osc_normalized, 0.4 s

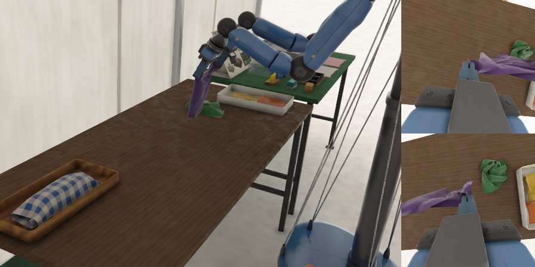R 647 26 1093, 46 -2 -89, -4 -100 0, 2. L 655 242 1093, 46 -2 -89, -4 -100 0, 2. Base. Camera -43 1965 1632, 33 -86 -40, -92 -39 7

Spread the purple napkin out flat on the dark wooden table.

[-0.034, 0.002, -0.189, 0.001, 0.011, -0.002, 1.00, -0.031, 0.002, -0.190, 0.001, 0.007, 0.000, 0.89, 0.000, 0.000, 0.000]
